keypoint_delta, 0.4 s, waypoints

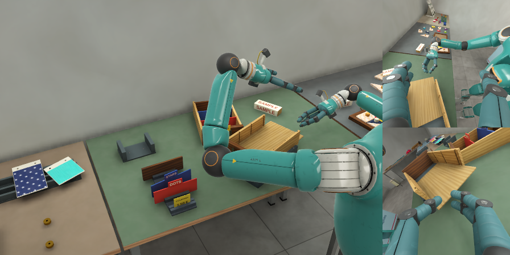R 430 877 1262, -86 43 -27, -8 42 91, 16, tips 0 -17 146, 12 16 146, -12 16 146. L 294 609 1118, 84 45 30, 39 -13 -91, 126, tips 0 75 145, 12 -74 147, -12 -74 147. Base. Camera 970, -2 57 82, 100 3 0

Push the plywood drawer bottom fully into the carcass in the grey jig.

R470490517530543490516524494t500501499i500501500m500501500 L500500500 B500500500
